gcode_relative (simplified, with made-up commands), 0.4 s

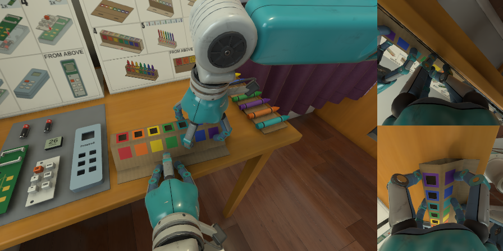R 377 -136 37, 19 -1 -98, -65 75 -13, 74, tips 0 -46 123, 41 0 122, 0 42 122, -43 0 123. L 314 -46 14, 90 -13 -43, -42 6 -90, 0, tips 0 -22 111, 18 0 131, 0 -25 130, -17 0 130. Base. Head -20 47. Camera 149 -27 314, 64 -23 -73, -34 -94 0

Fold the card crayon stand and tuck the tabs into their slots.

T1 G91 G1 X-16.0 Y2.0 Z2.1 A-1.5 B-19.2 C-0.1 S55.7
T1 M100 (thumb) 0.0 7.7 -0.9
T1 M100 (index) -14.5 0.0 -2.3
T1 M100 (middle) 0.0 -17.6 -3.2
T1 M100 (ring) 16.5 0.0 -2.5
T2 M100 (ring) -1.7 0.0 0.0
